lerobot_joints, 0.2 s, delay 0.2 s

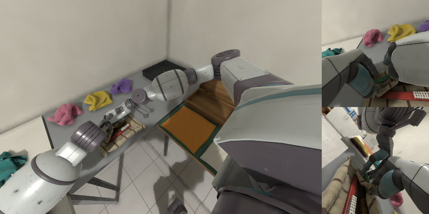R joints 96 61 -98 115 127 -12 -83, 635 -88 867, 39 38 -84, 4 90 43, 0, tips 21 47 154, 30 63 155, 6 59 154. L joints 74 30 -72 122 17 -102 103, 619 -13 849, 10 -18 -98, -90 -43 -1, 32, tips 21 -32 153, 30 -84 154, 5 -84 154. Torso joints 453. Base. Head -45 48. Camera 186 -56 1408, 47 -47 -74, -71 -71 0
{"right_j1.pos": 96.4, "right_j2.pos": 61.2, "right_j3.pos": -98.2, "right_j4.pos": 114.9, "right_j5.pos": 127.3, "right_j6.pos": -11.5, "right_j7.pos": -83.3, "right_grip.pos": 0, "right_thumb_x.pos": 20.8, "right_thumb_y.pos": 46.6, "right_thumb_z.pos": 153.9, "right_index_x.pos": 30.1, "right_index_y.pos": 62.8, "right_index_z.pos": 155.0, "right_middle_x.pos": 6.4, "right_middle_y.pos": 59.5, "right_middle_z.pos": 154.0, "left_j1.pos": 74.2, "left_j2.pos": 30.1, "left_j3.pos": -72.0, "left_j4.pos": 122.4, "left_j5.pos": 16.6, "left_j6.pos": -102.4, "left_j7.pos": 102.7, "left_grip.pos": 26, "left_thumb_x.pos": 21.0, "left_thumb_y.pos": -31.8, "left_thumb_z.pos": 153.2, "left_index_x.pos": 30.1, "left_index_y.pos": -83.8, "left_index_z.pos": 154.4, "left_middle_x.pos": 5.4, "left_middle_y.pos": -83.7, "left_middle_z.pos": 154.3, "t1.pos": 452.7, "forward.pos": 0.0, "left.pos": 0.0, "turn_left.pos": 0.0, "pan.pos": -44.9, "tilt.pos": 48.1}

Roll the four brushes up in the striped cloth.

{"right_j1.pos": 96.5, "right_j2.pos": 61.2, "right_j3.pos": -98.2, "right_j4.pos": 114.9, "right_j5.pos": 127.3, "right_j6.pos": -11.5, "right_j7.pos": -83.2, "right_grip.pos": 0, "right_thumb_x.pos": 23.8, "right_thumb_y.pos": 68.6, "right_thumb_z.pos": 146.0, "right_index_x.pos": 28.9, "right_index_y.pos": 48.1, "right_index_z.pos": 149.3, "right_middle_x.pos": 6.7, "right_middle_y.pos": 54.4, "right_middle_z.pos": 151.4, "left_j1.pos": 74.5, "left_j2.pos": 30.0, "left_j3.pos": -73.0, "left_j4.pos": 121.6, "left_j5.pos": 16.8, "left_j6.pos": -101.9, "left_j7.pos": 103.2, "left_grip.pos": 27, "left_thumb_x.pos": 21.1, "left_thumb_y.pos": -31.5, "left_thumb_z.pos": 153.2, "left_index_x.pos": 30.1, "left_index_y.pos": -83.9, "left_index_z.pos": 154.4, "left_middle_x.pos": 5.4, "left_middle_y.pos": -83.8, "left_middle_z.pos": 154.3, "t1.pos": 452.3, "forward.pos": -0.1, "left.pos": 0.0, "turn_left.pos": 0.0, "pan.pos": -44.9, "tilt.pos": 48.1}
